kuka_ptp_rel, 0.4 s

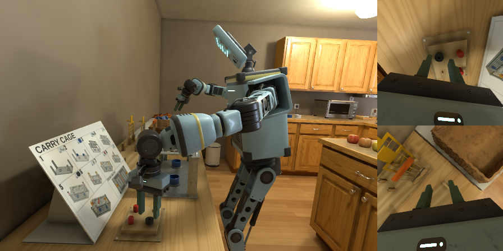R joints 110 69 -92 128 -113 95 92, 428 -363 1119, 41 -28 -87, -58 -82 -1, 40. L joints 82 63 -86 51 -88 76 54, 467 625 910, -1 -1 -100, 92 -39 0, 40. Torso joints 507. Base. Camera 374 1173 1270, -2 -98 -17, -100 1 5

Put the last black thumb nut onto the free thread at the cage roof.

L: PTP_REL {A1 -2.58, A2 -0.44, A3 -0.03, A4 -0.42, A5 0.38, A6 -3.09, A7 -0.05}
